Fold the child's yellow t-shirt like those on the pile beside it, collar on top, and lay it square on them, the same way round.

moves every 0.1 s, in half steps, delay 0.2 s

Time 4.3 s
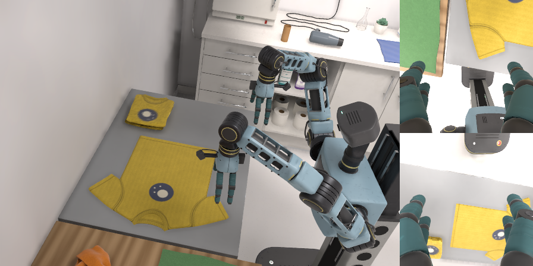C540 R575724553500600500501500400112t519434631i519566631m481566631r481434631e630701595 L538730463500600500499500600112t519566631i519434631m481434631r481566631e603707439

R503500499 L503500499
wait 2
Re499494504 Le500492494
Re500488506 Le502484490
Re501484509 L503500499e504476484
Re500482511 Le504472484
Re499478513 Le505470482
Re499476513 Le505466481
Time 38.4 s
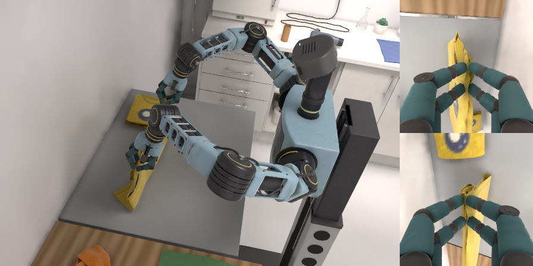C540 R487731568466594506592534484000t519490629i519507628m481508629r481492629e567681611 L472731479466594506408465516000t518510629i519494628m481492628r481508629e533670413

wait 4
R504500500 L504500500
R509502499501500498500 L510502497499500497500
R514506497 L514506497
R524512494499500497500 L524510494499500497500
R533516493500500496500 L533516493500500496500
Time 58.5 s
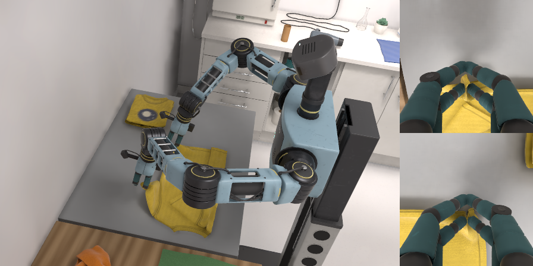C540 R497779561474596505518500598000t519496631i519505632m481509630r481493630e561697611 L474769494484599503517499599000t519503630i519494632m481493630r481508629e519696427

R523488496504500512500 L547468490502500505500
R524490494503500514500 L549472491502500507500
R526490495503500514500 L551474490502500507500
R526492495502500516500 L553478490500500506500
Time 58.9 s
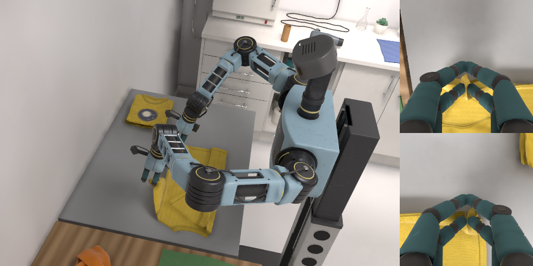C540 R500777561467594506517500598000t519496631i519505632m481509630r481493630e564697613 L481763493480598504517500599000t519503630i519494632m481493630r481508629e521692422

R527494496502500516500 L553482490500500506500e512482479
R527496496502500516500 L553488490500500506500
R526498495503500514500 L550494492502500507500
R524498494503500514500e507500505 L551502490
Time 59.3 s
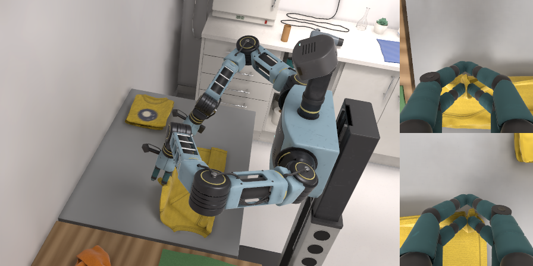C540 R504775560459591507518500598000t519496631i519505632m481509630r481493630e567697615 L489759491476597504517500599000t519503630i519494632m481493630r481508629e523690417

R524500494503500514500 L550510492502500505500
R523502496503500514500 L549518489500500504500
R521504495503500514500 L549522491500500506500
R520504497501500513500 L549526491500500506500
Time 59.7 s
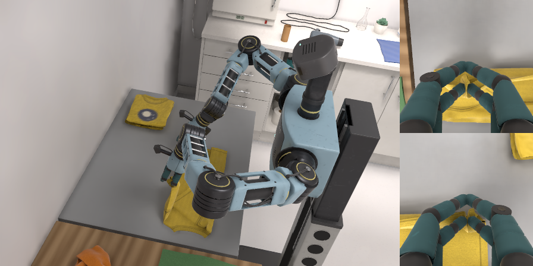C540 R508775560452587509518500598000t519496631i519505632m481509630r481493630e569697617 L497759490472596505517500599000t519503630i519494632m481493630r481508629e525688414

R520504497502500511500 L546526492502500507500
R519504496502500511500 L543528493
R517504496502500511500 L541530494502500505500
R517506496502500511500 L539532494500500504500
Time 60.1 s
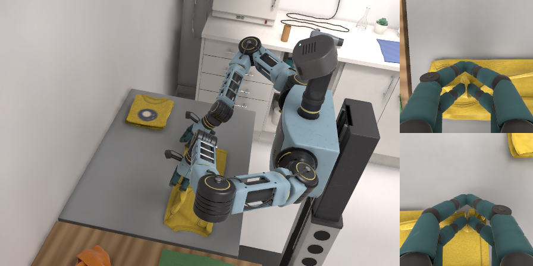C540 R511776559445583510518500598000t519496631i519505632m481509630r481493630e570699618 L505763489468595506517500599000t519503630i519494632m481493630r481508629e526690412

R516508498502500511500 L539534494500500506500
R514508497502500511500 L537536493502500507500
R514510497503500510500 L534536494e494514510
R514510497503500510500 L533536493502500505500
